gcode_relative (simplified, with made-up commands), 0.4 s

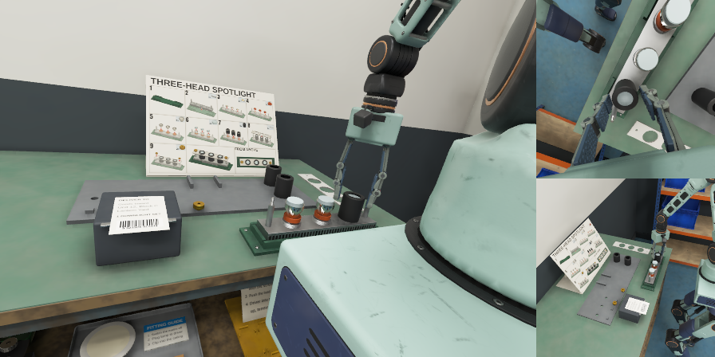R 360 -180 96, -1 0 -100, 73 68 -1, 58. Base. Camera -36 254 291, 83 -45 -33, -42 -90 15

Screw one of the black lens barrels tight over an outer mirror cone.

G91 G1 X0.2 Y-0.3 Z-0.4 A0.2 B0.1 C20.9 S40.0
